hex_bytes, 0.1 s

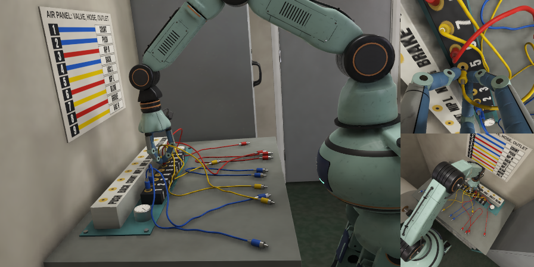R -157 347 1029, 5 100 -4, 55 -6 -83, 6, tips 0 -20 146, 6 3 144, -5 4 144. Base. Camera 1271, -3 26 96, 99 11 0

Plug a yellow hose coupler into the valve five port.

7FF7FC81C800800800FFF800800800800800800800800800800800800
